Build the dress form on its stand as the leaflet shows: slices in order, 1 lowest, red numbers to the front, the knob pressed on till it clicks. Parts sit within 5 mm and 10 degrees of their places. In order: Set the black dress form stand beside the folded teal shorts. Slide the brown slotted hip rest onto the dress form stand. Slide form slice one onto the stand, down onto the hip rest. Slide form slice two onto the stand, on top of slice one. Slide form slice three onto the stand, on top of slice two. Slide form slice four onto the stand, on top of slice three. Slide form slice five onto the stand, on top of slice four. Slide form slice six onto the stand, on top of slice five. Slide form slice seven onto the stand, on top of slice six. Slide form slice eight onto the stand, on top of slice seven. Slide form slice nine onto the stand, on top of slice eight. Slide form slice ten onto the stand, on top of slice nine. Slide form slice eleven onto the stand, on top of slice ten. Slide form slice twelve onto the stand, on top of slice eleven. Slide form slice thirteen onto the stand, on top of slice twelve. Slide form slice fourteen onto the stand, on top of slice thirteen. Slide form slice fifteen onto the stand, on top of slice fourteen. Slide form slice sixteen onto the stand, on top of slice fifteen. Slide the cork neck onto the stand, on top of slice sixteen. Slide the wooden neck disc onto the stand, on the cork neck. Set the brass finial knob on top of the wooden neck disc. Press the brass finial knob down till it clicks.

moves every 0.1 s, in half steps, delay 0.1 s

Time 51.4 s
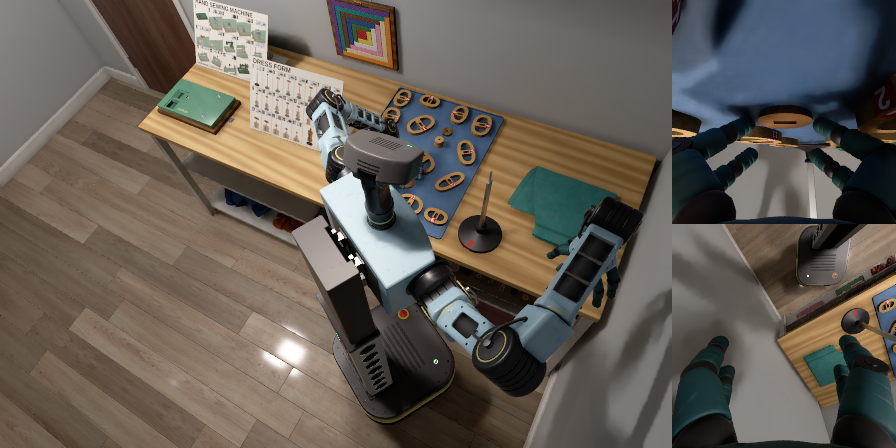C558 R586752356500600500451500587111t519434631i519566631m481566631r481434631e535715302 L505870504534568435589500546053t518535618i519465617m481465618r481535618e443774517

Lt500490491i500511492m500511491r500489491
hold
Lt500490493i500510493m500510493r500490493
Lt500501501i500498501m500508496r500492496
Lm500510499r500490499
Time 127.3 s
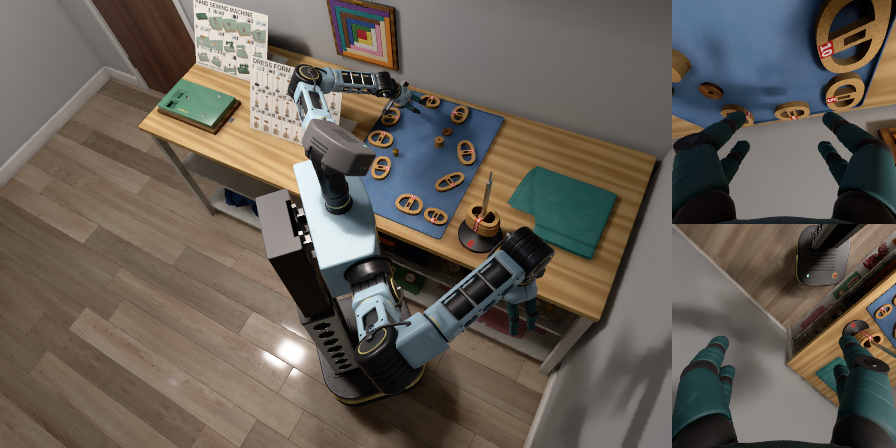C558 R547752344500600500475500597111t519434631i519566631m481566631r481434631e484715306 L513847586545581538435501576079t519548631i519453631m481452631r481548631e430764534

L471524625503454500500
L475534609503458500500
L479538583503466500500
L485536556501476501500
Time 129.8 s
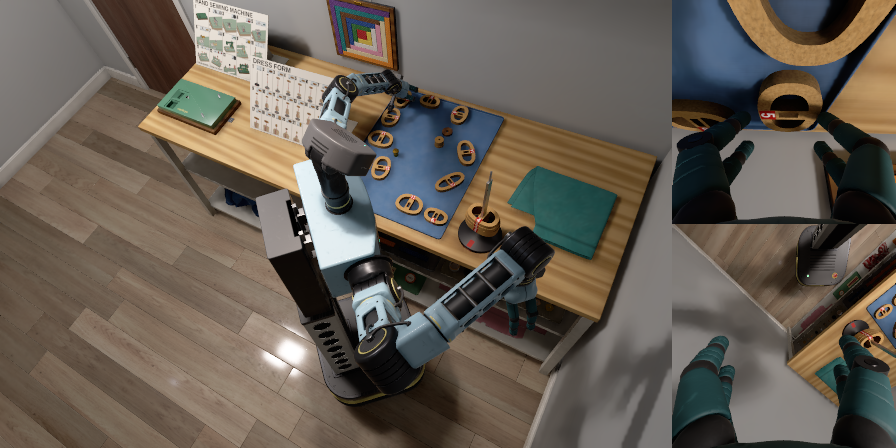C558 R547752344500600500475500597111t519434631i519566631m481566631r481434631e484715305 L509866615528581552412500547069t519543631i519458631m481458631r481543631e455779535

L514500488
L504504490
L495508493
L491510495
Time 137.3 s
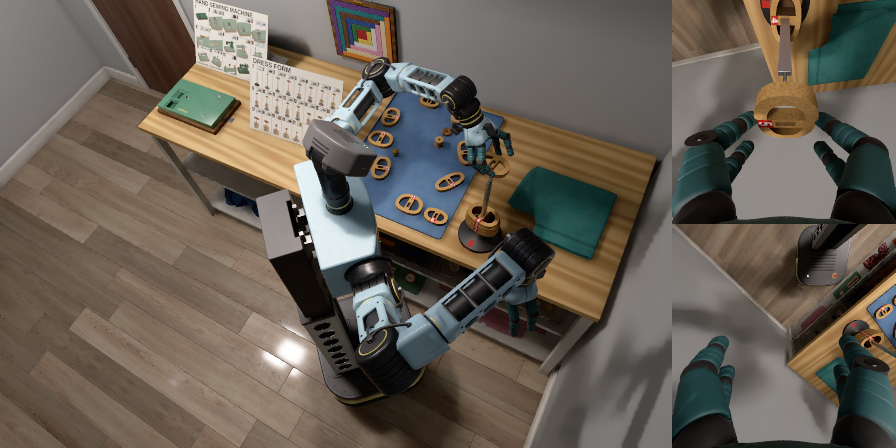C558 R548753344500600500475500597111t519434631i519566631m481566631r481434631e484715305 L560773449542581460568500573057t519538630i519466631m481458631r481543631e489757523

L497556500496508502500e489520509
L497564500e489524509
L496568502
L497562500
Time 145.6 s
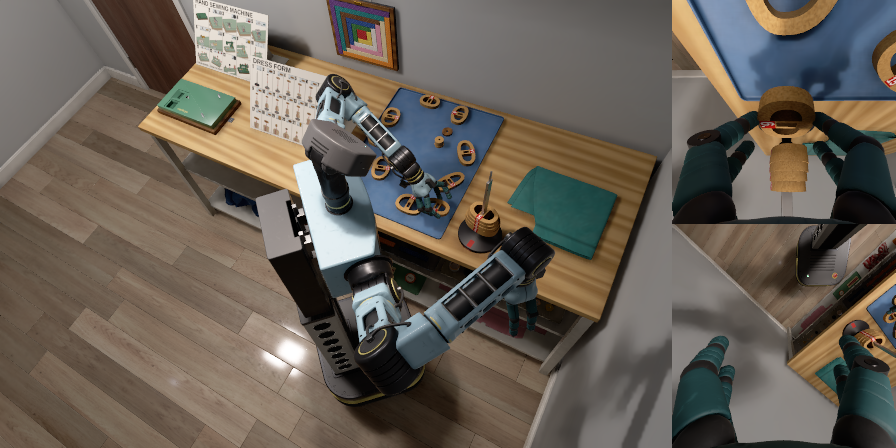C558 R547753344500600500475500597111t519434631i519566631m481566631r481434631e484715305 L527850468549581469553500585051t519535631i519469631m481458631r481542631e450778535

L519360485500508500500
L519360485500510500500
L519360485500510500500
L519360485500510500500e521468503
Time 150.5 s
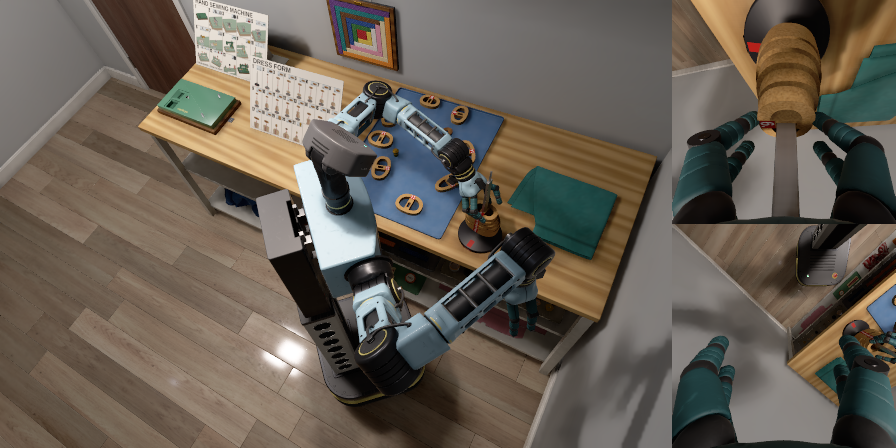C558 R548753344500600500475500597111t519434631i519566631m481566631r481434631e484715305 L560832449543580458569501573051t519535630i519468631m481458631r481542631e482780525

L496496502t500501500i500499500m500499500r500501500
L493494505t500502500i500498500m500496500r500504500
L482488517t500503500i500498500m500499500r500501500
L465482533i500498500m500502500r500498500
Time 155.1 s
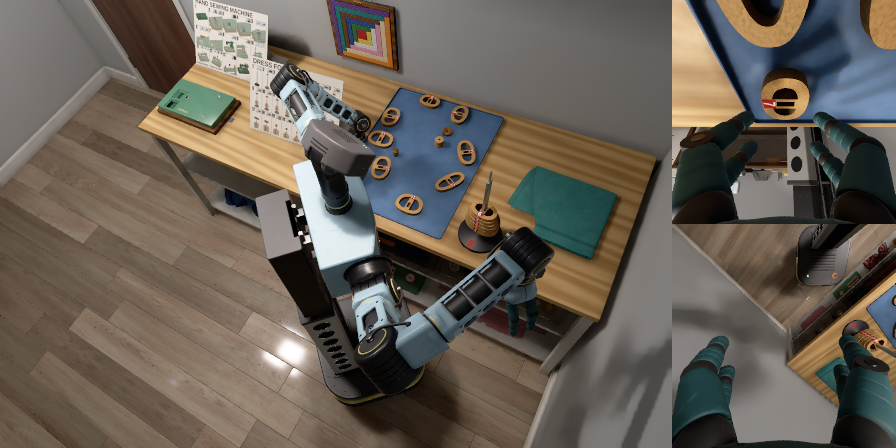C558 R547752344500600500475500597111t519434631i519566631m481566631r481434631e484715306 L449862510470581449586500448062t519539631i519461631m481461631r481539631e420757530

L499528499
hold
hold
hold
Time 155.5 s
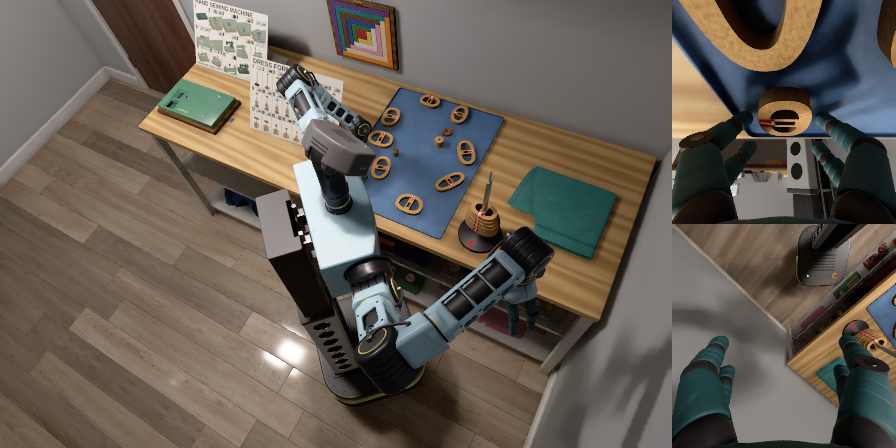C558 R547752344500600500475500597111t519434631i519566631m481566631r481434631e484715306 L449868510470581449586499449063t519539631i519460631m481461631r481540631e423760532

hold
Lt500493500i500507500
Li500512500
hold
hold
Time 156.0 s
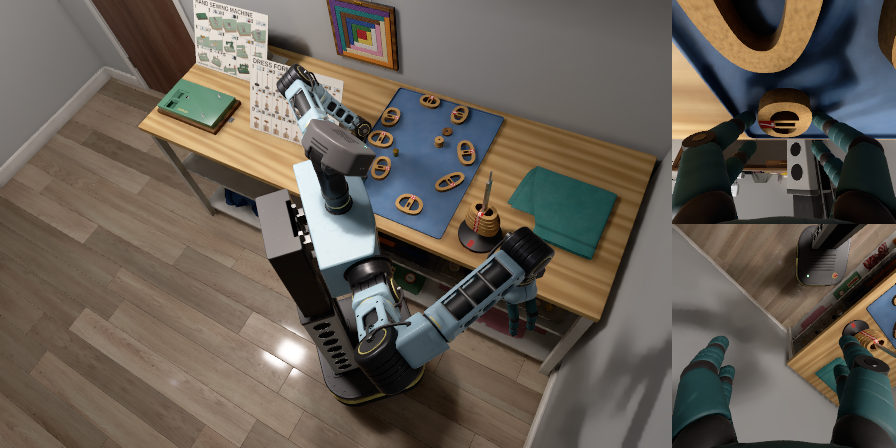C558 R547752344500600500475500597111t519434631i519566631m481566631r481434631e484715306 L449868510470581449586500449054t519535631i519465631m481461631r481540631e423760532

Lt500498500i500508499
Lt500496501i500510499
Li500513498
Lt500493500i500515497
Lt500491499i500516496
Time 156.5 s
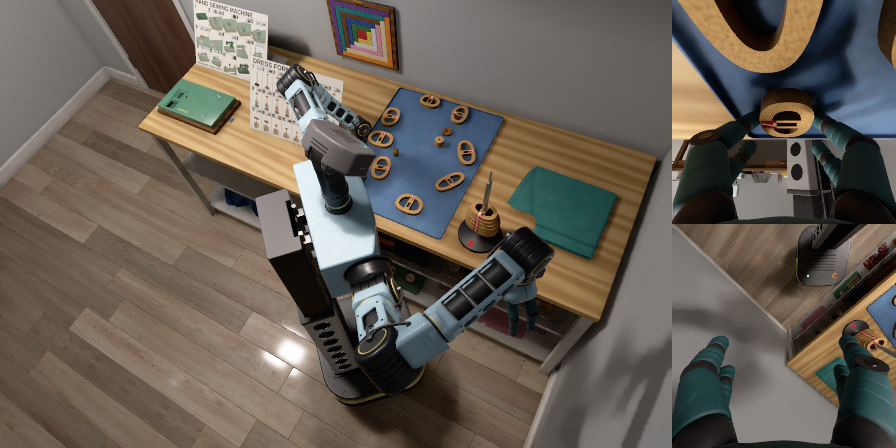C558 R547752344500600500475500597111t519434631i519566631m481566631r481434631e484715306 L449868510470581449586499449049t519535632i519470632m481461631r481540631e423760532

Lt500489497
hold
hold
L499476499
L500450497
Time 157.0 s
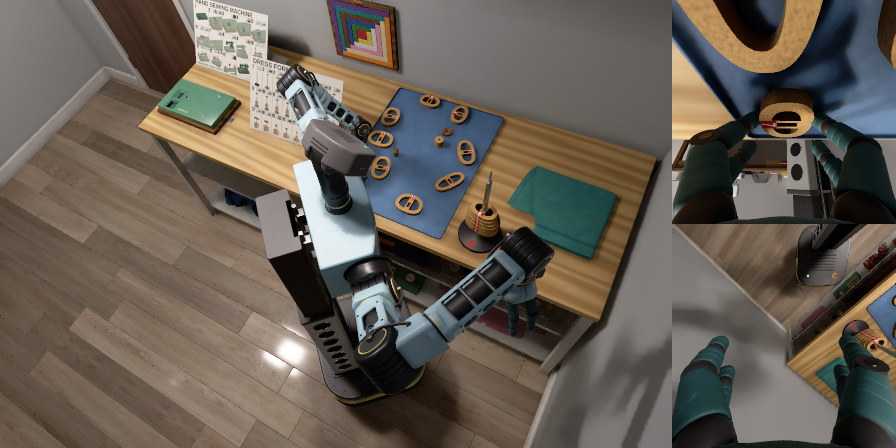C558 R547752344500600500475500597111t519434631i519566631m481566631r481434631e484715306 L449868510470581449586499449047t519534631i519470631m481461631r481540631e423760532

L511420491500496500500e455466476
L525402485499490501500e450466472
L548398471499480501500
L570400458499472501500
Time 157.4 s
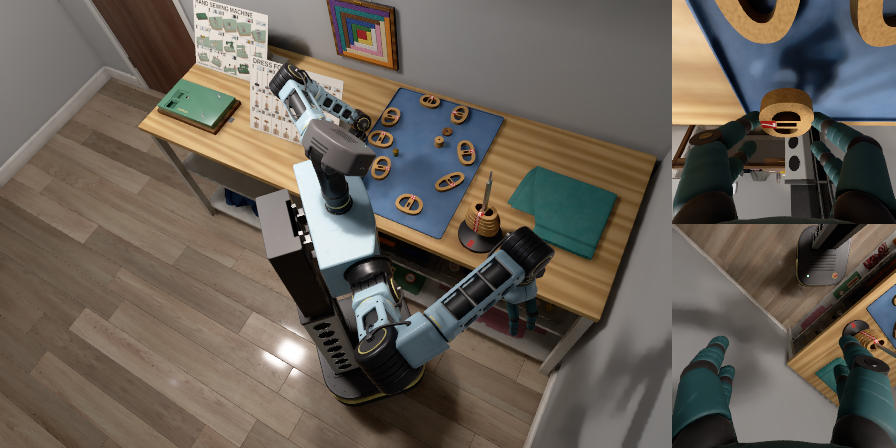C558 R547752344500600500475500597111t519434631i519566631m481566631r481434631e484715306 L451858509471581449587500450047t519534631i519470631m481461631r481540631e417755529

L585404450499466501500
L592406445499464501500
L593406444499462501500
L595406442499462499500
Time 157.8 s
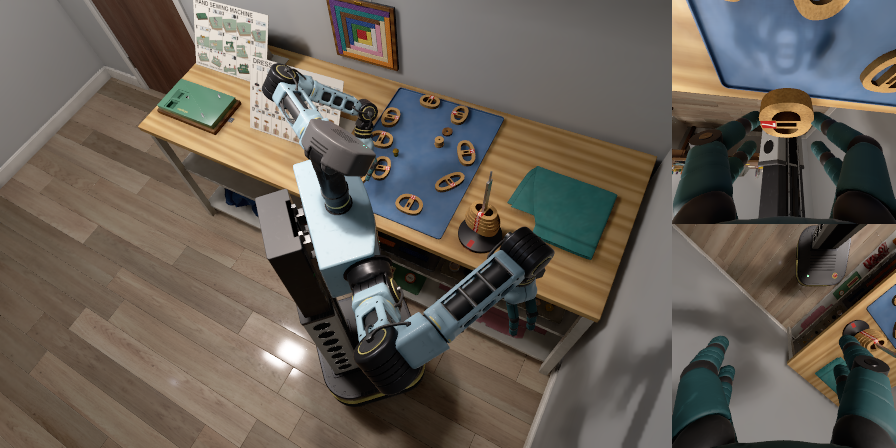C558 R547752344500600500475500597111t519434631i519566631m481566631r481434631e484715306 L463842503479581446594500465047t519534631i519470631m481461631r481540631e413752526

L595406442499462499500e499512501
L595406442499462499500
L595406442497460500500
L595406442497460500500
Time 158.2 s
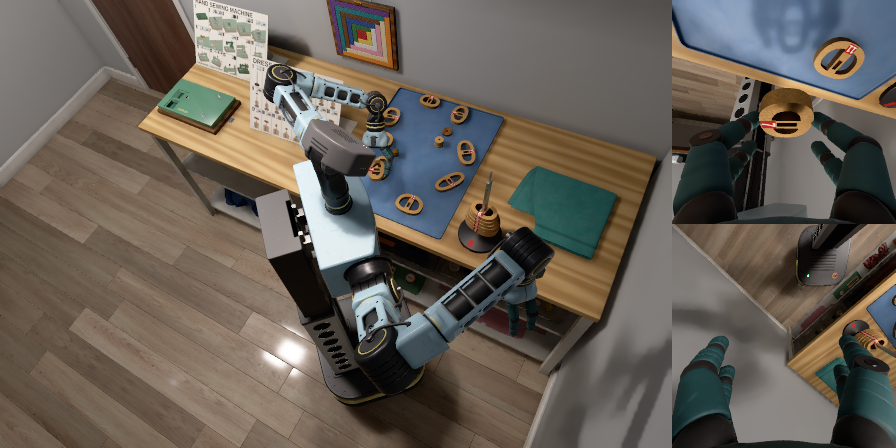C558 R547752344500600500475500597111t519434631i519566631m481566631r481434631e484715306 L479827494491582443599500485047t519534631i519470631m481461631r481540631e413753526

L596406444497462500500
L596406444497462500500
L596406441499462499500
L596406441497462497500
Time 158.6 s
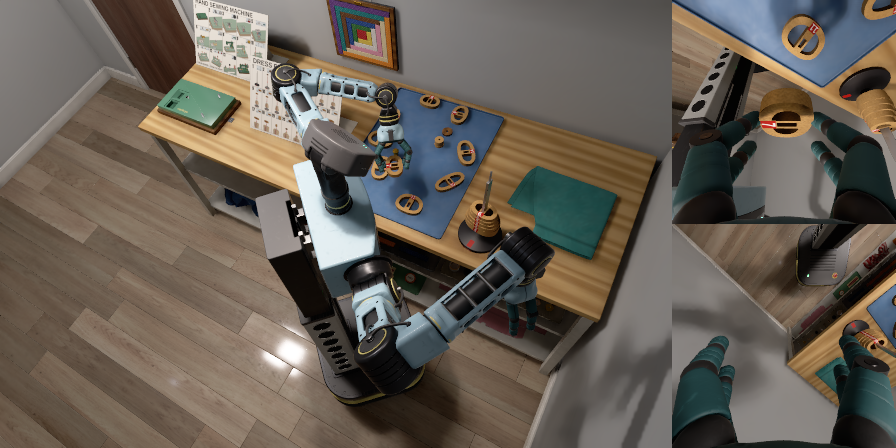C558 R547752344500600500475500597111t519434631i519566631m481566631r481434631e484715306 L494813486503582442600501506047t519534631i519470631m481461631r481540631e418756529

L594406440497462497500
L596404441497462497500
L594404440497460500500
L596404441497460500500
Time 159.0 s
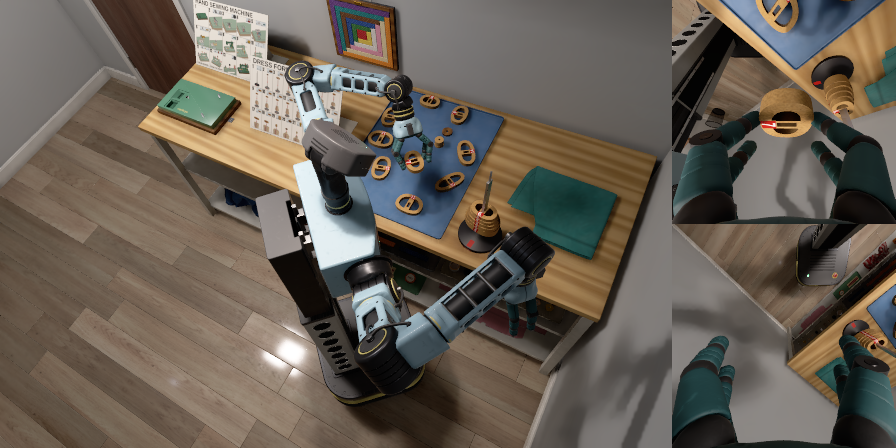C558 R547752344500600500475500597111t519434631i519566631m481566631r481434631e484715306 L510798477515582444597500526047t519534631i519470631m481461631r481540631e431760534

L594404440499460499500e634516510
Re500498497 L596406441497462497500e637504497
L597410440498462496500e641494484
L600420437499462499500e639484474
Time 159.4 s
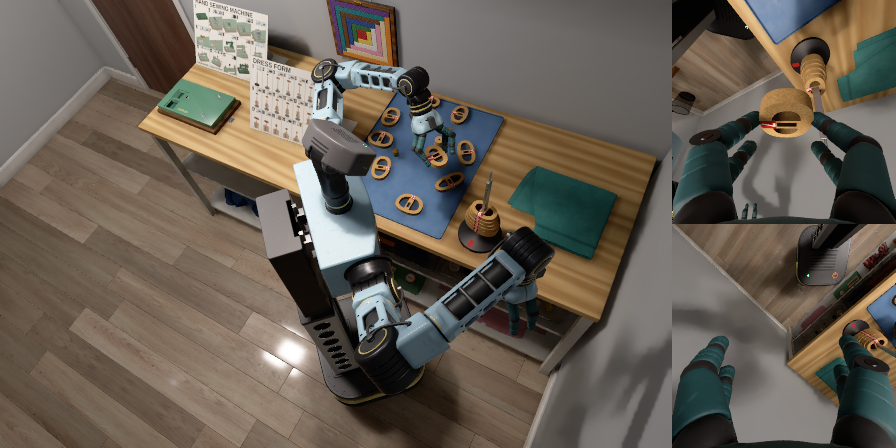C558 R548752344500600500475500597111t519434631i519566631m481566631r481434631e484715305 L526783468526582449589501546047t519534631i519470631m481461631r481540631e452763537

L604440435499464499500
L607460435499466499500
L606482436500470497500
L599496441500474497500
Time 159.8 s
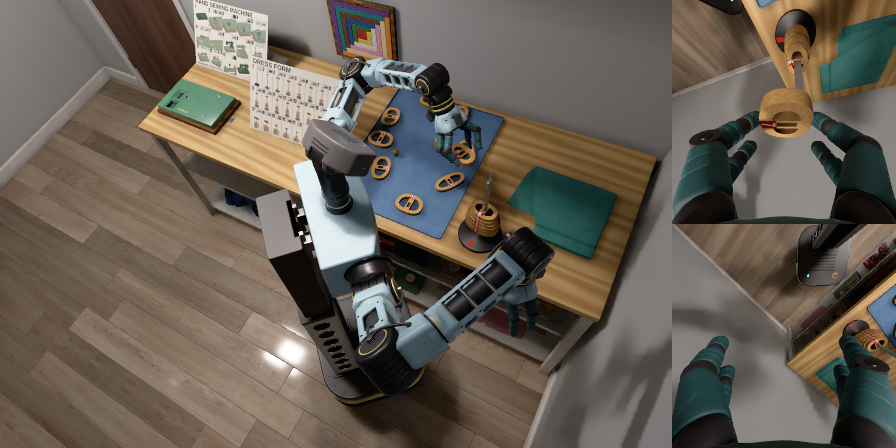C558 R548753344500600500475500597111t519434631i519566631m481566631r481434631e484715305 L543773459535582454578501562047t519534631i519470631m481461631r481540631e474761532

L582504450500478497500
L560506463500484497500
L536504478
hold
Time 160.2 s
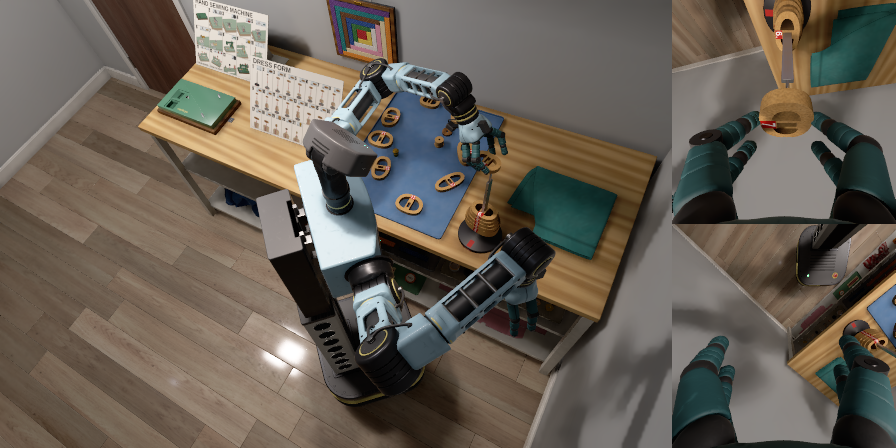C558 R548753344500600500475500597111t519434631i519566631m481566631r481434631e484715305 L558773450541581459570501572047t519534631i519470631m481461631r481540631e488759524

hold
L500500500
hold
hold
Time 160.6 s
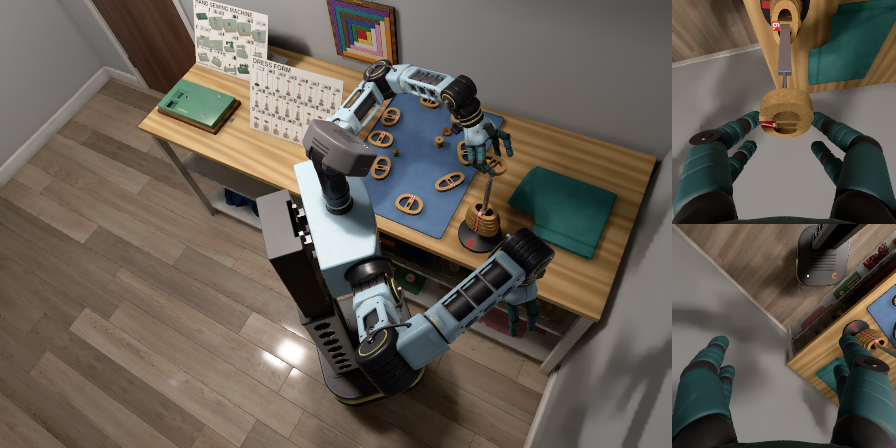C558 R547753344500600500475500597111t519434631i519566631m481566631r481434631e484715305 L560773449543581460568500573047t519534631i519470631m481461631r481540631e489759523

L497516497
L497534495499500499500
L496552496
L497560497
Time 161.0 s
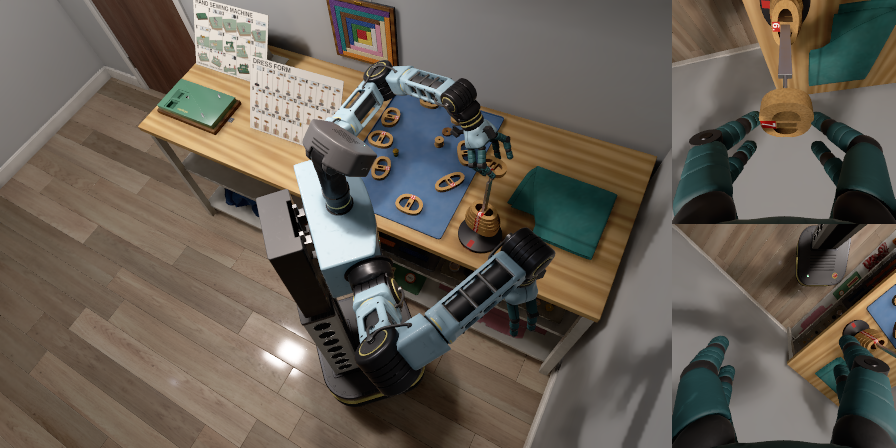C558 R548753344500600500475500597111t519434631i519566631m481566631r481434631e484715305 L560776448543581460568500573047t519534631i519470631m481461631r481540631e489760523

L496566499
L497566500
L497558500
L497548500
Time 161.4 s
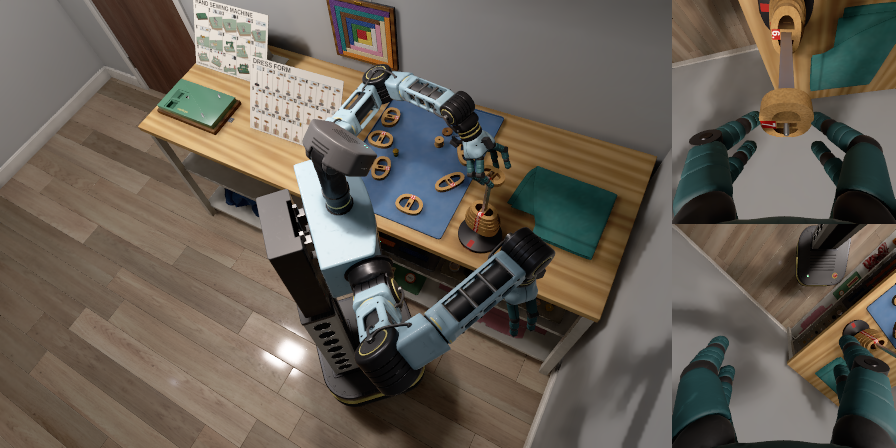C558 R548753344500600500475500597111t519434631i519566631m481566631r481434631e484715305 L560787448543581459568500573047t519534631i519470631m481461631r481540631e488764525

L497538500
L496536502
L497544500
L497558500
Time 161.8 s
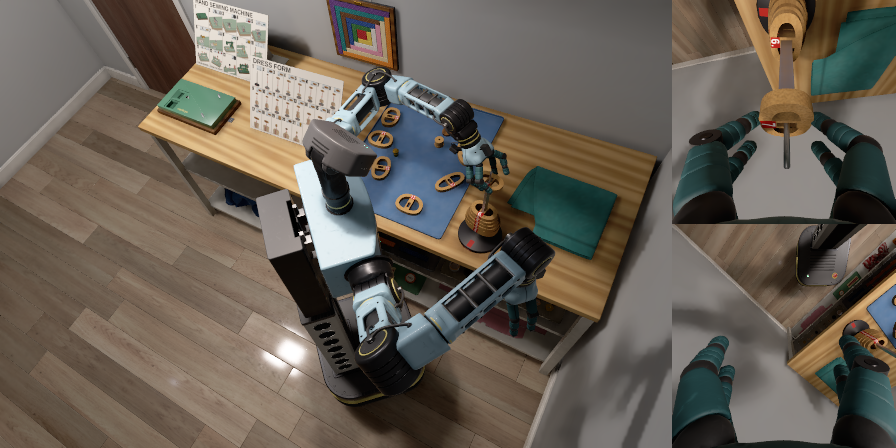C558 R548753344500600500475500597111t519434631i519566631m481566631r481434631e484715305 L560793448543581459568500573047t519534631i519470631m481461631r481540631e486767525

L497578500
L497592500
L497602500
L497604500e489536501
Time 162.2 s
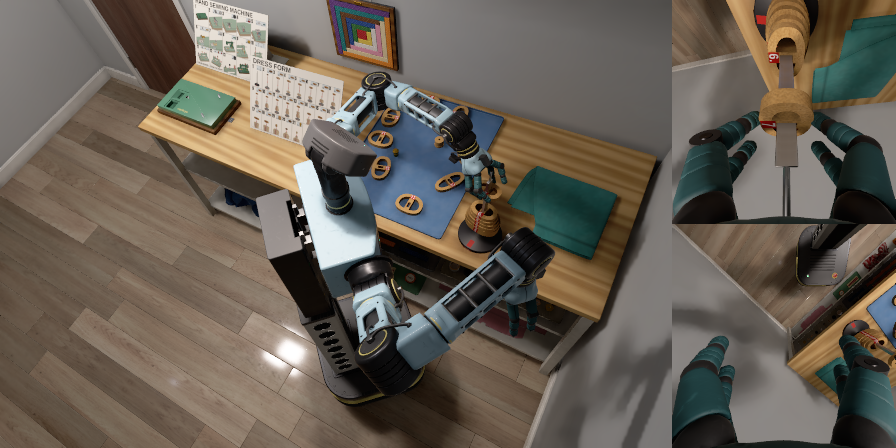C558 R548753344500600500475500597111t519434631i519566631m481566631r481434631e484715305 L560806448543581459568500573047t519534631i519470631m481461631r481540631e485772526

L497604500e490534499
L497598500e493534496
L497582500e496528496
L497562500
